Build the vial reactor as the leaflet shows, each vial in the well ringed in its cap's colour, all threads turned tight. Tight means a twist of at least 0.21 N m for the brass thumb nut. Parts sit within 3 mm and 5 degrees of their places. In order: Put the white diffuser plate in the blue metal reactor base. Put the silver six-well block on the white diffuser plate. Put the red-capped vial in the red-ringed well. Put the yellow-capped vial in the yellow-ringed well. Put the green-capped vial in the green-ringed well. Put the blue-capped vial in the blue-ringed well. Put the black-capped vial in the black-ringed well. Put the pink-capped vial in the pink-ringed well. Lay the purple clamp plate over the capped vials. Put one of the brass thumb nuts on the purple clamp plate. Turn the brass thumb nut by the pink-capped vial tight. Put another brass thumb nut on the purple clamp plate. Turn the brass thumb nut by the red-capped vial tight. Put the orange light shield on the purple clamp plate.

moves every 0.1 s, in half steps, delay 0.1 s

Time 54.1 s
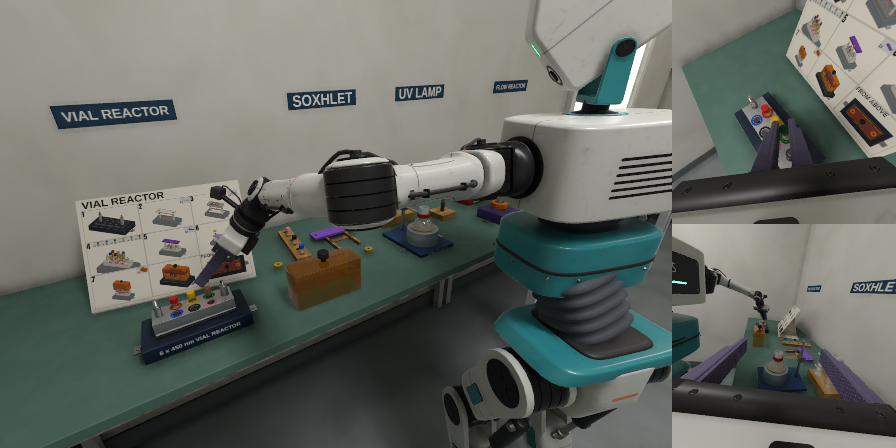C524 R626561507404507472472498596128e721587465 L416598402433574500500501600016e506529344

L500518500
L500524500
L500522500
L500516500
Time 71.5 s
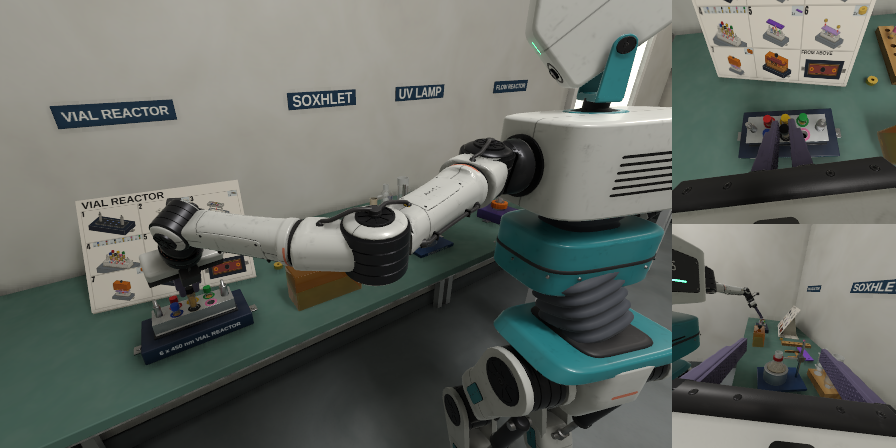C524 R626561507404507472472498596128e721586464 L413597392464579550581499559016e510545339

L498502501
L498506501
L500508500
L500510500
L500514500
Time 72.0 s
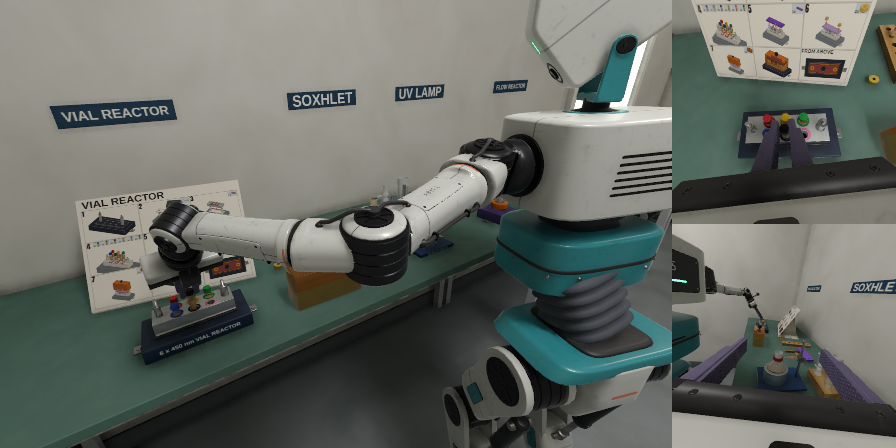C524 R626561507404507472472498596128e721586464 L413599392464579550581499559016e510546340

L500520500
L500524500
L500522500
L500516500
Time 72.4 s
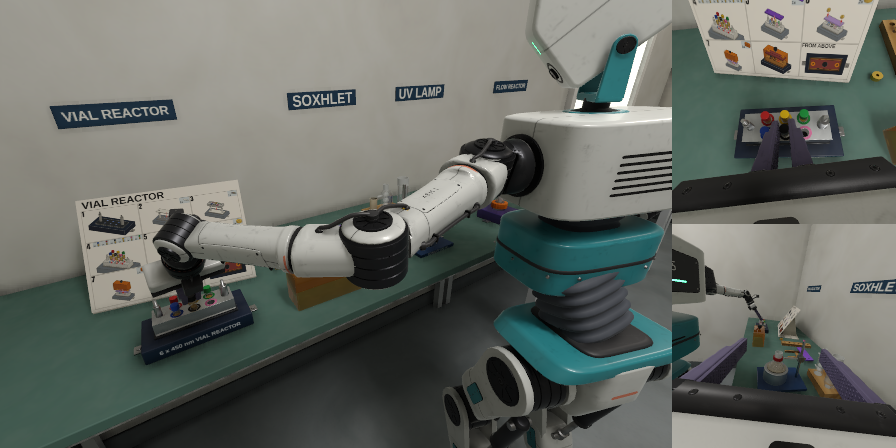C524 R626561507404507472472498596128e721586464 L413603392464579550581499559016e510547340

L500510500
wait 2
L500502500500500500510
L500502500500500500508
hold
